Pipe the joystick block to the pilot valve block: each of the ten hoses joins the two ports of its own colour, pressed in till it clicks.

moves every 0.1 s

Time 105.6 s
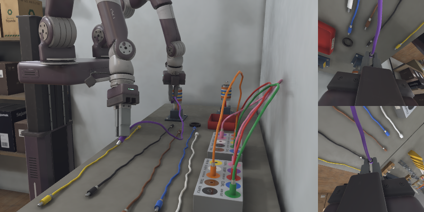C511 R477558434505594467556470423012e449442475 L515558570496597522401498488012e491438571

R508497508508511486500 L498496488486489497500
R509496508509511486500 L500495487486489497500
R512496508509511486500 L501496487486489497500
R515496507509511486500 L504495486486489496500
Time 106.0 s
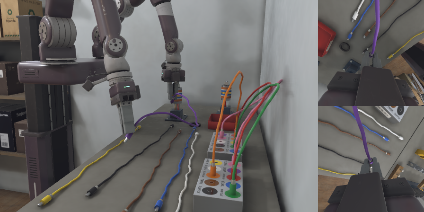C511 R482557437520595477536471411012e448439472 L515556565498600502404499472012e490435575

R517496507508511487500 L506495485486490495500
R519495506508511487500 L508494484485489495500e497498508
R521494506509511487500 L510494483485489494500e493501509
R523494506509512486500 L513493482485489493500
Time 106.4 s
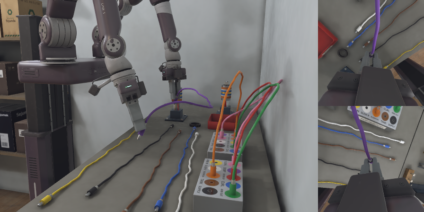C511 R490555439534593484515478404012e451436467 L518554557507598482409499457012e488434578

R526494505509512487500 L516492480484490493500
R531492504508512488500 L519491479484490494500
R538493503508512489500 L526491476484490494500
R546493501508511491500 L533492473484490495500
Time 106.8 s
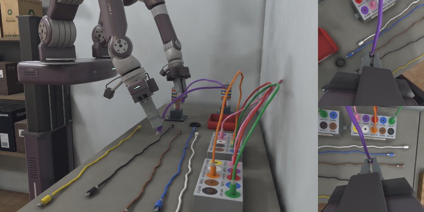C511 R503552441547588489494490401012e455438466 L527552549520591464417496445012e482439582

R552495498507509494500 L539494471487492497500
R555499495505508496500 L542498471490494498500
R555507493503506496500 L541506469493496497500
R553514492502504495500 L537514466494497496500
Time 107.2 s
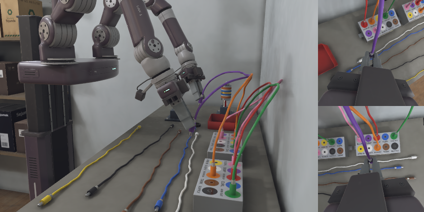C511 R526554440550586491482500402012e466444467 L544552536527584453422491438012e489447579

R548522491500502493500 L532523465495498494500
R544528490498500492500 L528529467496499493500
R537530492497500491500 L523531472497500491500
R529528494497500491500 L518529477497500491500
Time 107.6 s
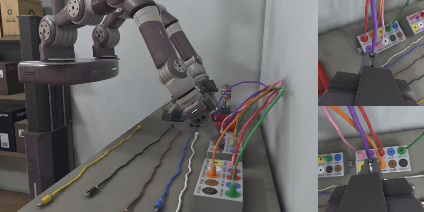C511 R544566436558581490481501402012e475462465 L557564523535579450423495437012e494465572

R519522496497500492500 L511523485497500492500
R511516498497500494500 L506516491498500493500
R504508499 L502508496e499517498
Le502506498
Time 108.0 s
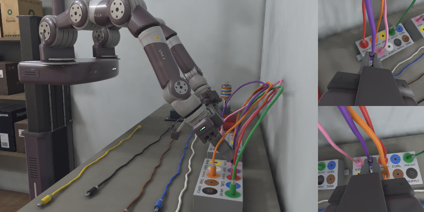C511 R551573435565575487481500402012e477473464 L561572518542575448422500437012e493478570

R498499501499500499500
hold
hold
hold
hold
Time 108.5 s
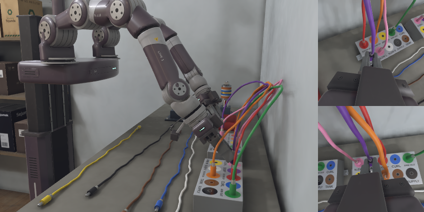C511 R550573435566574487481500402012e477474464 L560572518542574448422500437012e493478570

hold
L498499501
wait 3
R501499502501500500500 L499500501
R502500503 L499501500
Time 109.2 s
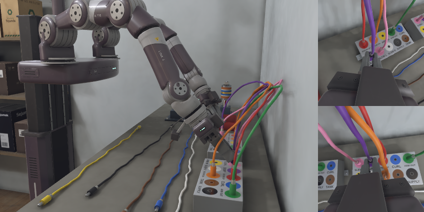C511 R551573435565575487481500402012e477474464 L560572518542574448422500437012e493478570

R502501504501500500500 L500503500
R501501503501500500500 L500503500
R501501502 L499502501
R500501502 L499502501
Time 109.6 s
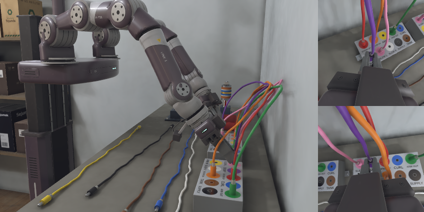C511 R552575435565575488481502402012e477475464 L561574518542574448422500437012e493479570

R499502502 L499503501
R498503502 L499503501
R498504501 L499503501
R499503501 L499503501
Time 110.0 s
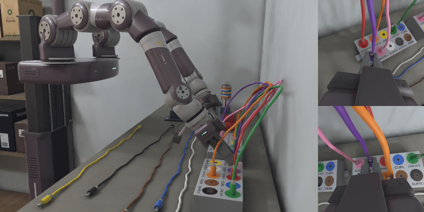C511 R552576435565575488481502402012e478476464 L561575518542574448422500437012e494481570

R499502501 L499503501
R499502502 L498503502
L498502501
hold
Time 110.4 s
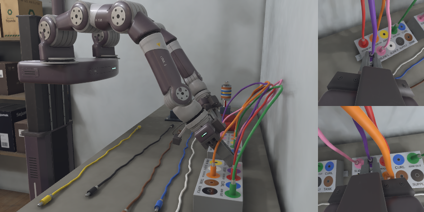C511 R552577435565575488481501402012e478478464 L561576518543574448422500437012e493483570

hold
R498504502501500501500 L498505502
R498508502501500502500 L497509502501500502500
R497511503 L497511502502500502500
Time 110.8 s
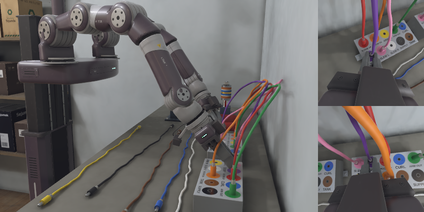C511 R552578435565575488481502402012e478479464 L561577518542574448422500437012e494483570

R497512503501500502500 L496513502
R497513503501500503500 L496514502502500502500
R497514503 L496516502
R497515503501500504500 L496516502503500504500
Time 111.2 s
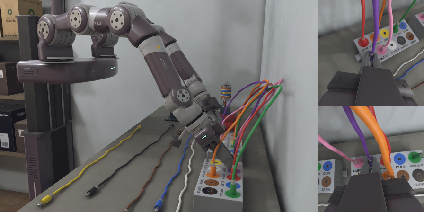C511 R552579436565575488480501402012e478481464 L561578518543574448422501437012e494485569

R497515503 L496516502
L496515502
hold
hold
hold
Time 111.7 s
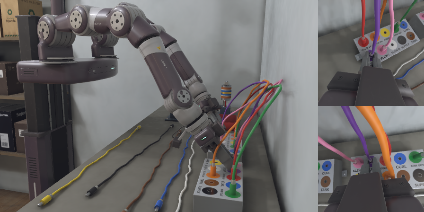C511 R552580436565575488481501402012e478481464 L561579518542574448422500437012e495485569

L497506502501500502500
L498500501500500500510
L499498500500501500507
hold
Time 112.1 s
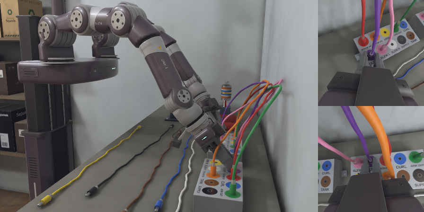C511 R552580436564576489481502402012e478481464 L560578518543574447422500437019e493485570

hold
L501499499
L503493497
L505487494
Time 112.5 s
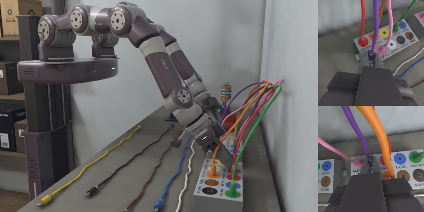C511 R552580436564576488481501402012e478481464 L561577518542574448422500438019e494484569

Re500507501 L505486493e505486495
L504489494
L503494497
hold
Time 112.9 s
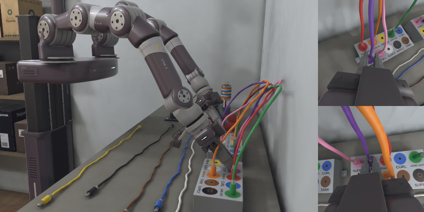C511 R552580436564576488481502402012e478481464 L562572516542574448422500437019e495479568

hold
hold
L500500499500500500481
hold
hold
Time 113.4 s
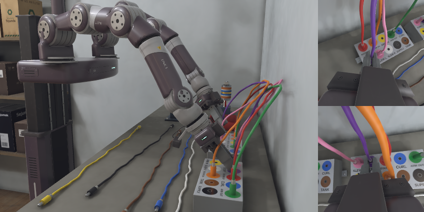C511 R552580436564576488481502402012e478481464 L562572516542574448422500437008e495479568

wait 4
L501501499
L502502498
hold
L502502498
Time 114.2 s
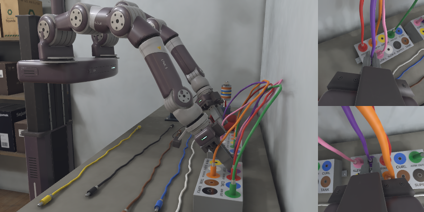C511 R552580436564576488481502402012e478481464 L562572515542574448422500437007e496479568

hold
hold
L501504499501500501500
L500507499
